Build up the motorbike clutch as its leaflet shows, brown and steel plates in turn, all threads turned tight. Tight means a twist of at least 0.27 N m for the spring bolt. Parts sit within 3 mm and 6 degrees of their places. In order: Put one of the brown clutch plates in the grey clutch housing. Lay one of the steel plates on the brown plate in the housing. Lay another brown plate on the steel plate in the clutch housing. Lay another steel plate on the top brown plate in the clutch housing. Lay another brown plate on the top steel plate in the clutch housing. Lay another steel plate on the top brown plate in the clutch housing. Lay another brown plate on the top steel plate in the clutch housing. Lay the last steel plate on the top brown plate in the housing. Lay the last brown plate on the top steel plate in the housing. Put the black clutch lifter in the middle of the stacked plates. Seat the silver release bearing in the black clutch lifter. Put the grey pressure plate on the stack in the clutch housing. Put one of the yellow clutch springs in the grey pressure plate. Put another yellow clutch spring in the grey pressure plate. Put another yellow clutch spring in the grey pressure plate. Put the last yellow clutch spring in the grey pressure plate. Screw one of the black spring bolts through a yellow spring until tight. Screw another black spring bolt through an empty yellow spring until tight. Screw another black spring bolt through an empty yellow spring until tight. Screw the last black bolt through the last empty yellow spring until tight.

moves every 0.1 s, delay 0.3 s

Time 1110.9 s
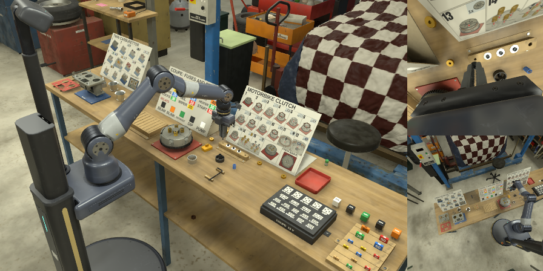C532 R530756645500600500573500431008e460661610

R468490506500457500500
R466492506500455499500
R467493506500455499500
R466493507499454500500
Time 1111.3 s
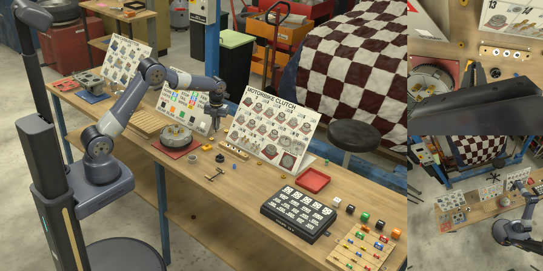C532 R519745647500600500597500475008e453653609

R467493507499455500500
R467493507500455500500
R466493507500454500500
R466493506500454500500
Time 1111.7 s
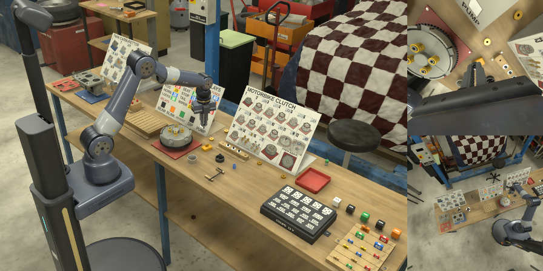C532 R505742651501600499591500542008e443645608

R467493506500454500500
R468493507499455500500
R467493507499455500500
R469494506500457500500
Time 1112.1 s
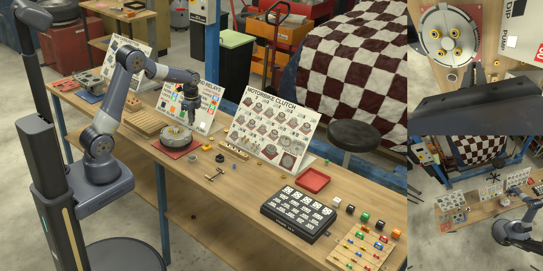C532 R490739654501600500542500591008e433639607

R472496505500461500500
R480503504500472501500
R488511502500483501500
R495509500500492500500
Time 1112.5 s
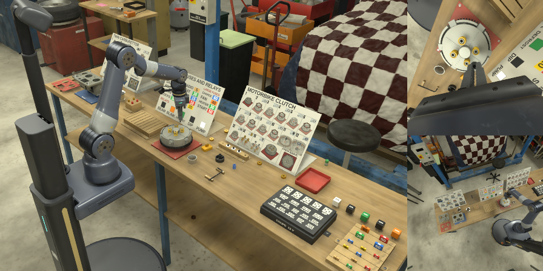C532 R476737657501600499476501597008e425635606

hold
hold
hold
hold
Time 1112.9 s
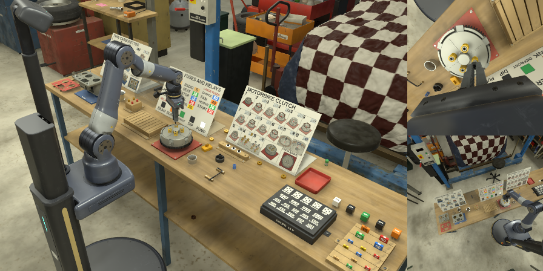C532 R471740658501600499454501589008e423634606

hold
R501500499
hold
hold
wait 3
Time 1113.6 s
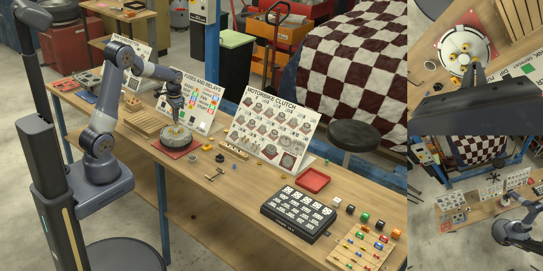C532 R472740658501600499455501589008e423634606

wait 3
R500500500
R501502500
R501503499
R500504498
R500504499
R500504499
R500504499
